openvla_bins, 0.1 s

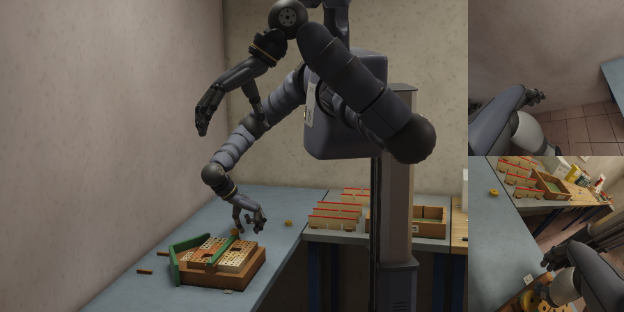R 44 233 1956, 4 97 24, 98 -8 17, 28, tips 19 30 123, 24 72 125, 6 73 126, -10 40 66, -21 39 60. L 0 -55 1167, 4 97 24, 100 -5 5, 96, tips 15 12 123, 21 -106 124, 4 -106 125, -13 -107 122, -28 -104 102. Base. Camera 797, -4 -97 -24

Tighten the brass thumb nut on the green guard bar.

123 128 128 128 128 128 93 127 127 128 128 128 128 128 128 128 128 128 128 128 128 128 128 128 128 128 128 128 255 128 128 128 128 128 128 128 128 128 128 128 128 128 128 128 128 128 128
